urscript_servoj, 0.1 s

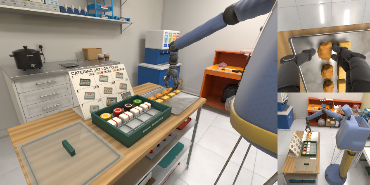R joints 88 56 -121 70 -60 10 -68, 777 -675 43, -2 1 -100, -99 11 2, 50, tips 0 -37 176, 15 35 178, -15 36 178. Torso joints 863. Base. Camera 132 407 471, 65 -66 -37, -71 -71 3
servoj([1.5386, 0.9847, -2.1159, 1.2162, -1.0410, 0.1771, -1.1821])
rq_move(171)
set_thumb([0.000, -0.037, 0.176])
set_index([0.015, 0.035, 0.178])
set_middle([-0.015, 0.036, 0.178])
set_torso([0.863])
set_base([0.000, 0.000, 0.0000])

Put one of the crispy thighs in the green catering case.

servoj([1.5224, 0.9694, -2.1112, 1.1874, -1.0350, 0.1872, -1.1728])
set_middle([-0.015, 0.035, 0.178])
set_base([0.000, 0.000, -0.0001])
